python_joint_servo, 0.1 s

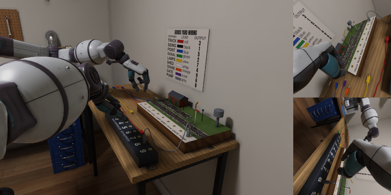R joints 96 75 -81 135 54 -32 -28, 620 -191 143, 69 -2 -72, 6 100 3, 17, tips 21 32 153, 23 84 155, 9 54 93. L joints 95 43 -67 101 56 -59 14, 831 109 138, 20 6 -98, -76 64 -12, 10, tips 21 -37 153, 23 -79 155, 9 -54 93. Torso joints 430. Base. Camera 417 -832 445, 41 85 -33, 90 -43 1
right.servo_j([1.681, 1.311, -1.418, 2.349, 0.947, -0.561, -0.487])
right.gripper.move(0.017)
right.move_thumb(0.021, 0.032, 0.153)
right.move_index(0.023, 0.084, 0.155)
right.move_middle(0.009, 0.054, 0.093)
left.servo_j([1.657, 0.752, -1.163, 1.757, 0.970, -1.035, 0.236])
left.gripper.move(0.010)
left.move_thumb(0.021, -0.037, 0.153)
left.move_index(0.023, -0.079, 0.155)
left.move_middle(0.009, -0.054, 0.093)
torso.move(0.430)
base.move(0.000, 0.000, 0.000)

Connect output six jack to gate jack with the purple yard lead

right.servo_j([1.704, 1.294, -1.413, 2.350, 0.984, -0.586, -0.510])
right.move_thumb(0.022, 0.032, 0.153)
left.servo_j([1.648, 0.770, -1.139, 1.734, 0.941, -1.081, 0.363])
left.move_thumb(0.021, -0.036, 0.153)
left.move_index(0.023, -0.080, 0.155)
left.move_middle(0.009, -0.054, 0.092)
